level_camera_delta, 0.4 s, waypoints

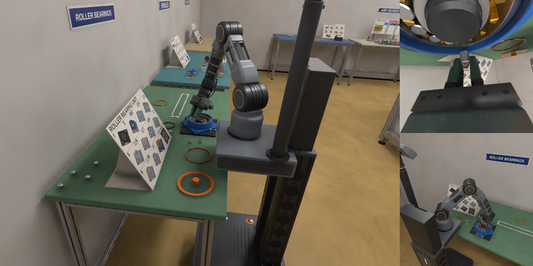R -2 582 1248, -38 76 -52, 81 -1 -59, 17. Base. Camera 677, 2 49 87, 100 -5 0

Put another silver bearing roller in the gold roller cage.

R501504499502501501491 B500500500
